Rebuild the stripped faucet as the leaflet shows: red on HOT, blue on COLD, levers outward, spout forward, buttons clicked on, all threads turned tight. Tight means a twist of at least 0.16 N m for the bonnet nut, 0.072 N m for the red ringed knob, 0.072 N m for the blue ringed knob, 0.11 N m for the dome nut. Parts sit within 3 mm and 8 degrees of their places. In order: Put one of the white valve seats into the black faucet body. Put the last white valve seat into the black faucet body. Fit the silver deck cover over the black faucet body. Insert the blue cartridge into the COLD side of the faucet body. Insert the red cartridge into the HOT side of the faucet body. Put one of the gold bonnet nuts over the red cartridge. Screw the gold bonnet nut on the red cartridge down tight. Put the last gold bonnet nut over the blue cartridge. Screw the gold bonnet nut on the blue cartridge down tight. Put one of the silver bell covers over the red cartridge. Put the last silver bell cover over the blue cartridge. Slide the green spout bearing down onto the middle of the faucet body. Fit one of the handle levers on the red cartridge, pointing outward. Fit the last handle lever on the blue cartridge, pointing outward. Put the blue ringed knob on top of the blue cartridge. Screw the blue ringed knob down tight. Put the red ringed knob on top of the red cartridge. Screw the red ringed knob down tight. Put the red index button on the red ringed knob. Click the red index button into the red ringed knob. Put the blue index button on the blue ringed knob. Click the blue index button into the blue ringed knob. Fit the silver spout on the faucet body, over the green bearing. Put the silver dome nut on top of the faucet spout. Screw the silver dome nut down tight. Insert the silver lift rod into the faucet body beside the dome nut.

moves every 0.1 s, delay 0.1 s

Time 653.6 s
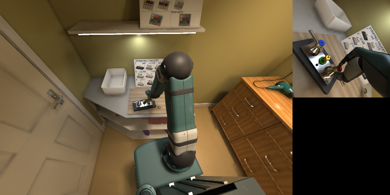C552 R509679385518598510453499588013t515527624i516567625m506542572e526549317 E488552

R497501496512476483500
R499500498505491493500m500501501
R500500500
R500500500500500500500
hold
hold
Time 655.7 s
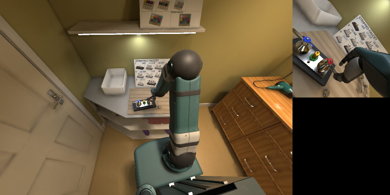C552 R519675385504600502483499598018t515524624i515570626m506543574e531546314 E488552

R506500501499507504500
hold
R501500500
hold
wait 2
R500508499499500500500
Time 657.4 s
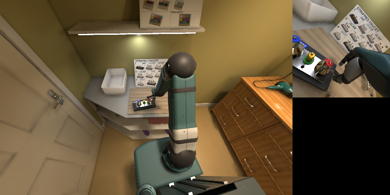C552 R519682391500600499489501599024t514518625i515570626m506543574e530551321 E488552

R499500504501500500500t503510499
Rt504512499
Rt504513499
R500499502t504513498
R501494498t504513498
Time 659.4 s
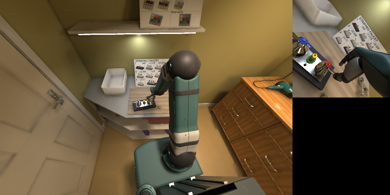C552 R517675388508600504475498597018t515524624i515570626m506543574e530547315 E488552

R491499496503487493500
R491499496503488493500
R491499496503488493500
R491499496504487493500
R492499496504487492500
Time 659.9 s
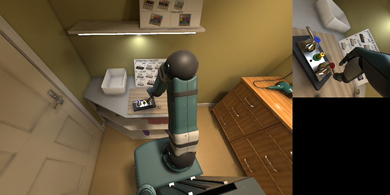C552 R513674387520597513453498588018t515524624i515570626m506543574e528546313 E488552

R492499495504488493500
R491499495504488493500
R492500495503489493500
R494504497503490494500
R496510498503492495500
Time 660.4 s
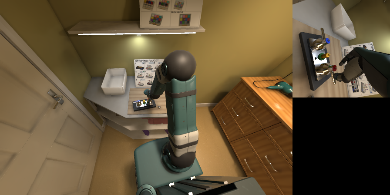C552 R509673385529593525435500576018t515524624i515570626m506543574e526545312 E488552

R498514499503495497500
R499514499502497498500
R499509499501498499500
hold
hold
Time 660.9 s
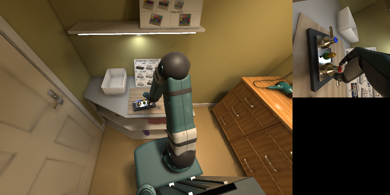C552 R508679385531590530430500571018t515524624i515570626m506543574e524549317 E488552

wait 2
Rt500506500i500494500
hold
Ri500494500
Rt499505500i500494500
Ri501494500
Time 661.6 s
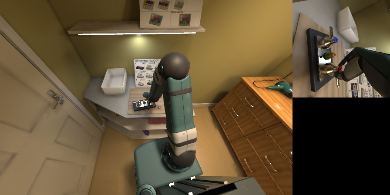C552 R508679385531590530430500571010t516529624i515564626m506543574e524549317 E488552

Rt500500499i500497499
Rt501507498i502491497m500500499
Rt502515495i503484494m500500497
Rt502520494i503480493
Rt501513496i501487495m500500497
R502499501496507505500t500507498i501492497m500500497
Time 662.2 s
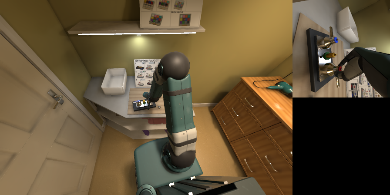C552 R508679385531590530430500571006t516531624i515561625m506544571e524549317 E488552

R503498504490520514500t500509498i501490497m500500497
R503498504488523515500t500507498i501491498m500500497
R502498502493513509500t501507498m500500497
Rt502508498m500500497
Rm500500497
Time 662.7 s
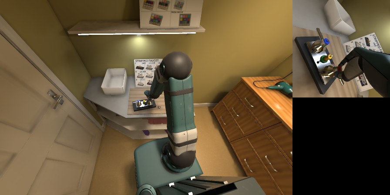C552 R509679385521597512449500586007t515530624i515561626m507544567e525548316 E488552

R501500500500500500500t502509498m500500497
Ri502491497
Rt502510497i502490497m500501498
R502499501498508505500
R504499502494521514500t502511497
R504499502493524516500i501489496
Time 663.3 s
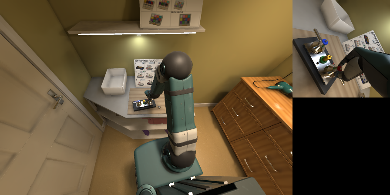C552 R509679385516598508456500590007t515531624i516561625m507545563e525548316 E488552

R502500501496514509500t503511497
R501500500t504513496i501487495
Rt506516495i502486495
Rt506518494i502484494
Rt506519494i503483494
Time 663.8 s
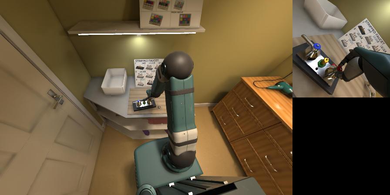C552 R509679385505600502473500596007t513531624i516561625m507545563e526549317 E488552

hold
R502499500499508505500
R504499500498522515500
R505500500498524517500
R504500500499514509500t508518494
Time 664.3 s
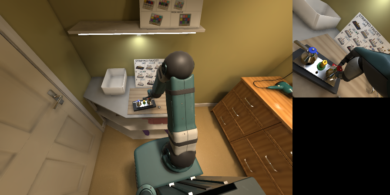C552 R509679385492600500491499600007t512531624i516561625m507545563e527549317 E488552

hold
hold
R500499500
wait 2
Rt504509497i501491497
Rt499500500i500499500
Rt500498500i500502500
Rt500496500i500504500
Rt502494500i500506500m500500502
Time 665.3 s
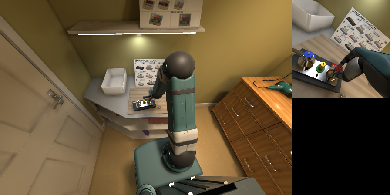C552 R509679385487599500498500600009t512530624i516562625m507545563e527549317 E488552

R500500500500500500500i499506500m500499507
Rm500498508
Rt501499500m500499507
Rm499500505
Rm500500502
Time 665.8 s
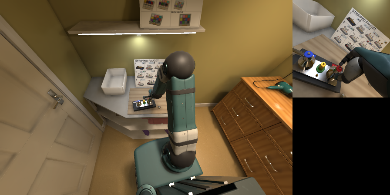C552 R509679385487599500498500600017t514524624i515569625m507543571e527549317 E488552

Rm500500502
hold
hold
R498500500501485490500
R496500499503471480500
R495500499506465476500
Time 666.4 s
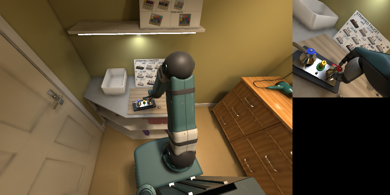C552 R509679385497600500484499599018t515524624i515570625m507543574e527549317 E488552

R495500498510464476500
R496501496513465477500
R497501495515469479500
R497501497510481486500
R499501499504493495500
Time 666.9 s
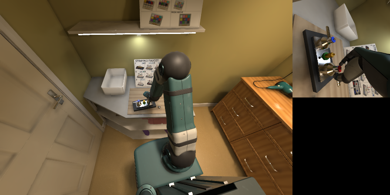C552 R509679385530591529431500573018t515524624i515570625m507543574e524549317 E488552

hold
R500500500500500500500
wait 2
Rt500504500i500495500
hold
Ri500495500
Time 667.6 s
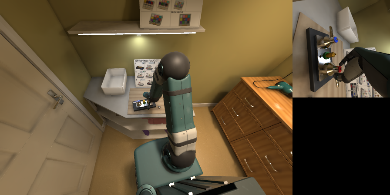C552 R509679385531590531429500571013t515527624i515566625m507543574e524549317 E488552

Rt500503501i500495500
Ri500495500
Rt500504500i500494500
Rt500506500i500499500
Rt500506498i501494498
Rt502515495i503484494m500501498
Rt503523491i505475490m500500497
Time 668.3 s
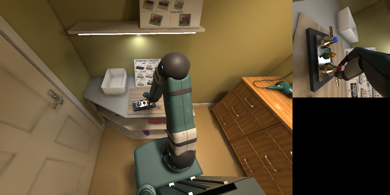C552 R509679385531590531429500571008t515531625i515563626m507543574e524549317 E488552

Rt503526490i505474489m500500497
Rm500500497
R501500500497505504500m500500497
R502498502491515510500t505526490m500500497
R503497504488522515500m500500497
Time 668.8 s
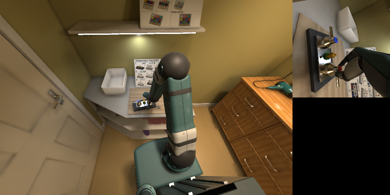C552 R509679385529592527433500575006t513531624i515560625m507544569e524549317 E488552

R504497504489525517500
R504498503492521514500t508526490m500500497
R503498502496511507500
Rt509526490m500500497
hold
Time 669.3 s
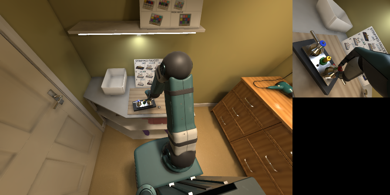C552 R508679385514599506459500591006t511531624i516560625m507544565e525548317 E488552

hold
R504499501498511507500t510526490m500501499
R505499501496521514500
R506499501496525517500
R507499501497524516500
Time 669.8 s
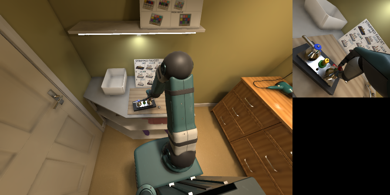C552 R509679385499600501482499598003t519534624i516559625m507545563e527548317 E488552

R506499500498516510500t500522491
R505500498t495514494i504481491
R503500498t494509496
Rt491491505i499508502m499499511
Rt491480505i498513502m499499508
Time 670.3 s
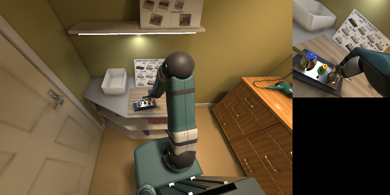C552 R509678386490599500495500600000t524547619i517553623m507545563e528549317 E488552

Rt490476505i498516502
Rt488473504i499511501m500500502
R503502496499500500500t487472503m500500502
Rt485470503m500500502
Rt483470502m500500502
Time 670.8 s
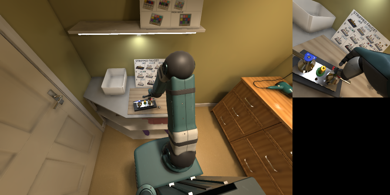C552 R509677387489599500496499600006t523535621i515569625m506544573e528548317 E488552

Rt481470502
Rt480471501
Rt479471501
Rt477472500
Rt476474499
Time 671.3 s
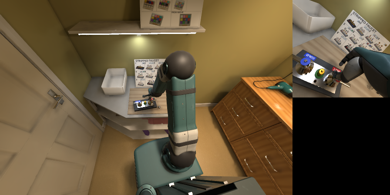C552 R509677387489599500496499600015t521527623i515569625m506543574e528548316 E488552

Rt475476499
Rt474478498
Rt473480497
Rt488496498
Rt512515502
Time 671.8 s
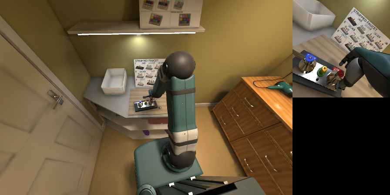C552 R510679385489599499496500600037t497504622i515569625m506543574e527549317 E488552

R498500499t518519503
R499500499t515515501
hold
hold
R500495500
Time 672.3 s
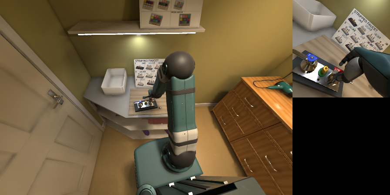C552 R509679385490599499495500600018t515524624i515569625m506543574e527548317 E488552

R501490500
R502487499501499499500
R502489498501497498500
R502492498501494496500
R502495498500493494500
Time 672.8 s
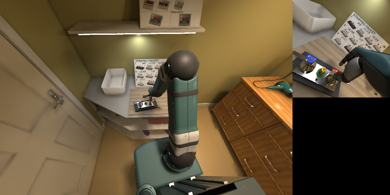C552 R510674385492600500493499600018t515524624i515569625m506543574e528546313 E488552

R502497498501492494500
R502498498501492494500
R502498498501492494500
R502497498501492494500
R502497498501492494500
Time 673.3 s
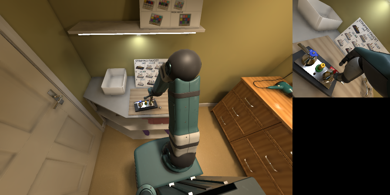C552 R511672384503600502478499598018t515524624i515569625m506543574e528544311 E488552

R502498498501492494500
R502499498501493495500
R501499498501494496500
R501499499
R500499500500499499500
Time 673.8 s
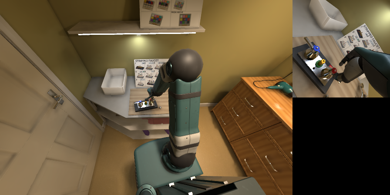C552 R513671383512599504466500594018t515524624i515569625m506543574e529543309 E488552

R500500500
hold
hold
R500501500501497498500
R500502499503494496500
R499502499504491494500
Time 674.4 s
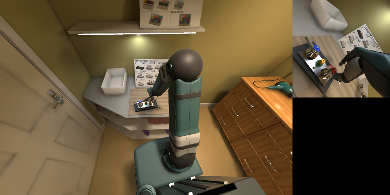C552 R513671383514599506463500593018t515524624i515569625m506543574e528543310 E488552

R498502499504490493500
R498503499504489492500
R499504498505488492500
R499504498505488492500
R499504498505488492500
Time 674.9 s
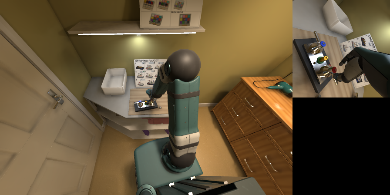C552 R513673383523596516447499585018t515524624i515569625m506543574e527544310 E488552

R499506499505490493500
R499509499504491494500
R499512499503493495500
R500513499503495497500
R500509499
